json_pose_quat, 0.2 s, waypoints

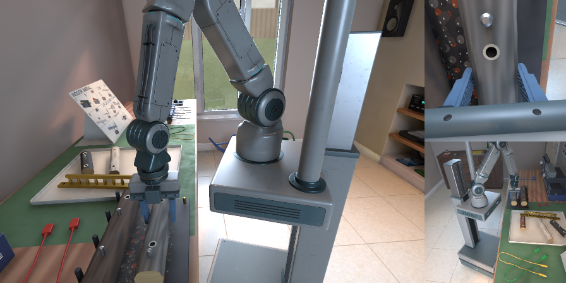R 277 290 59, 0 0 -100, -95 -33 0, 54. Base. Camera 30 674 461, 24 -88 -41, -97 -26 -2
{"arm": {"position": [0.277, 0.290, 0.059], "rotation": [0.002, -0.814, 0.581, 0.001], "gripper": 0.054}, "base": [0.000, 0.000, 0.000]}

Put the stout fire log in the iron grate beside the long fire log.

{"arm": {"position": [0.276, 0.289, 0.056], "rotation": [0.001, -0.814, 0.581, 0.000], "gripper": 0.043}}
